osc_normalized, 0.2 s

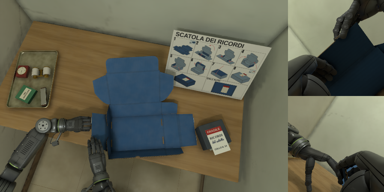R 492 22 883, 51 48 -72, 68 29 67, 81, tips 13 -11 103, 18 88 104, 2 101 102, -10 90 102, -24 88 86. L 586 68 849, 22 -68 -70, -24 66 -71, 74, tips 12 4 104, 17 -83 105, 3 -81 106, -11 -83 103, -23 -82 89. Base. Camera 495 -219 1769, 32 10 -94, 27 -96 -1

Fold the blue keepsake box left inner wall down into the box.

[0.000, 0.000, 0.000, 0.000, 0.000, 0.000, -0.90, 0.000, 0.000, 0.000, 0.000, 0.000, 0.000, 0.001, -0.029, -0.002, 0.000, 0.000, 0.000, 0.000, 0.000, 0.000, 0.000, 0.000, 0.000, 0.000, 0.000, 0.000, -0.95, 0.000, 0.000, 0.000, 0.000, 0.000, 0.000, 0.001, -0.006, -0.004, 0.000, 0.000, 0.000, 0.000, 0.000, 0.000, 0.000, 0.000, 0.000]
